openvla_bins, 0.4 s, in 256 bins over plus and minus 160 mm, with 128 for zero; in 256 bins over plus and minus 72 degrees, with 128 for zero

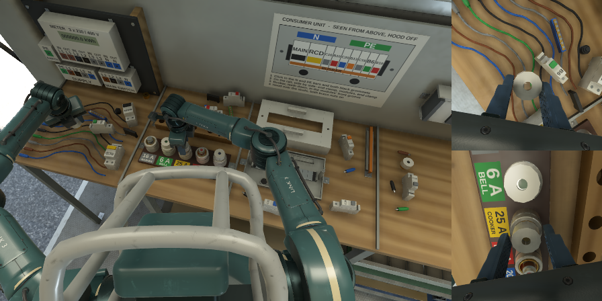R -145 -18 1025, 1 50 86, 9 -86 50, 44. L -498 -95 977, -16 22 96, 86 -44 25, 35. Base. Camera 943, -1 -51 -86

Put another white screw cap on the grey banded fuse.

128 128 128 128 88 58 102 128 128 128 128 128 128 0 128 128 128
